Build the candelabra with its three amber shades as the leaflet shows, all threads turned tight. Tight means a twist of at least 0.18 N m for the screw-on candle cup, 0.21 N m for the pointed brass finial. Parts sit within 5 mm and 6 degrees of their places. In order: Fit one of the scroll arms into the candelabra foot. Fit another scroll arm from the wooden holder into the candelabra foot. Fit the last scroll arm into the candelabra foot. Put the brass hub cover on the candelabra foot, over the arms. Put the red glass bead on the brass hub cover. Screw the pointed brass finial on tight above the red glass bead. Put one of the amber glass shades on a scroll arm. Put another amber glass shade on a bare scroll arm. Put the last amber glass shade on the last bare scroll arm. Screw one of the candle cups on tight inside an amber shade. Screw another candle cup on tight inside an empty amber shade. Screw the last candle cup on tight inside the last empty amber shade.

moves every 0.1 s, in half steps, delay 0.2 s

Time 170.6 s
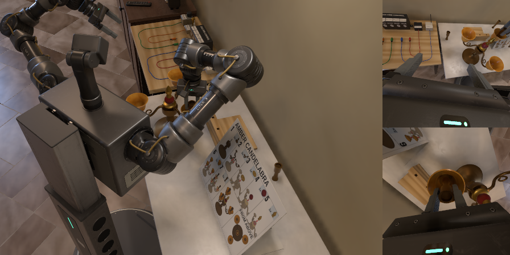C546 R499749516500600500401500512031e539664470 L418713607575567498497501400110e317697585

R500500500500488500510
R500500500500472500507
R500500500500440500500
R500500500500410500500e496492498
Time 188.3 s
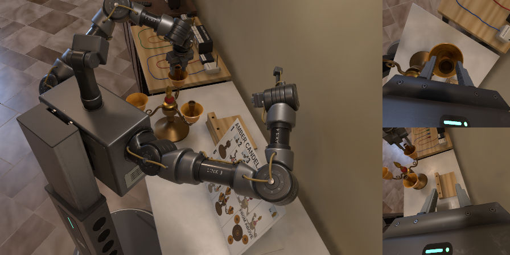C546 R560714490484567573598500521044e554694384 L483748574486597520582500557048e433662559

L498502498491420485500
L498500500493420485500e470510539
L500498500495420485500e468506539
L500500500497420486500e469502531
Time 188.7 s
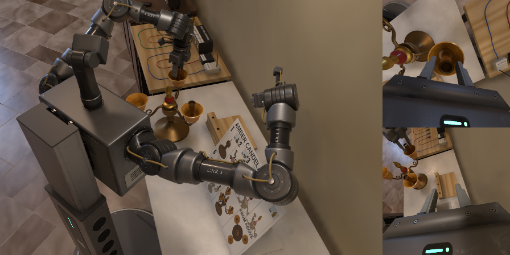C546 R560714490484567573598500521044e554694384 L483748574488599507546500589048e429664564

L500500498499422488500
L500500498501434492500
L500498500503452494500
L500500500502474498500
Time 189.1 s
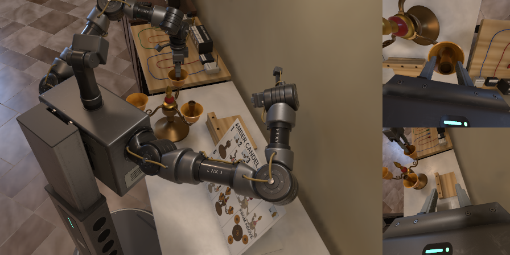C546 R560714490484567573598500521044e554694384 L483748574496600499491500600048e423665572

hold
hold
hold
hold
